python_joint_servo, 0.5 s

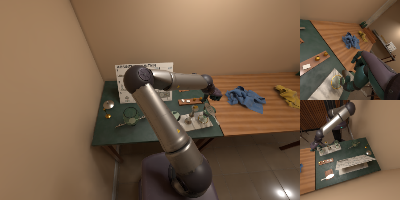R joints -33 58 -77 113 57 28 2, 455 -262 183, -6 -7 -100, 33 -94 5, 29, tips 16 16 107, 16 77 108, 7 43 73, -10 40 66, -22 40 58. Torso joints 778. Base. Camera 17 148 795, 61 -5 -79, -8 -100 0
arm.servo_j([-0.572, 1.015, -1.352, 1.972, 0.993, 0.494, 0.040])
arm.gripper.move(0.029)
arm.move_thumb(0.016, 0.016, 0.107)
arm.move_index(0.016, 0.077, 0.108)
arm.move_middle(0.007, 0.043, 0.073)
arm.move_ring(-0.010, 0.040, 0.066)
arm.move_little(-0.022, 0.040, 0.058)
torso.move(0.778)
base.move(0.000, 0.000, 0.000)

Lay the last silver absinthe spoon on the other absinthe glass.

arm.servo_j([-0.348, 0.883, -1.004, 1.764, 1.062, 0.325, -0.360])
arm.gripper.move(0.030)
arm.move_middle(0.007, 0.043, 0.074)
arm.move_ring(-0.010, 0.040, 0.065)
arm.move_little(-0.021, 0.040, 0.059)
